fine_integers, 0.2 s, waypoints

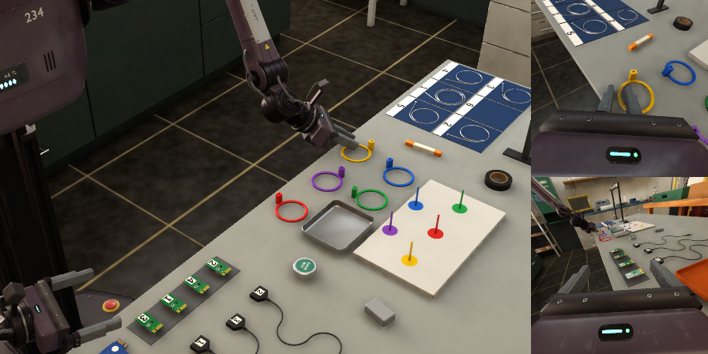R 416 -103 87, 23 96 -14, 97 -25 -9, 110. L 379 635 15, 47 67 -58, 82 -58 0, 20. Camera 1226 -531 1028, -55 57 -62, 72 69 -1
41623,-10336,8667,-15337,-11012,-12428,11000,37867,63498,1510,-21931,-11326,-11371,2042

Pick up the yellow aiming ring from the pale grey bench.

41630,-10353,8642,-15326,-11010,-12436,11000,37951,63525,1332,-21927,-11317,-11357,43
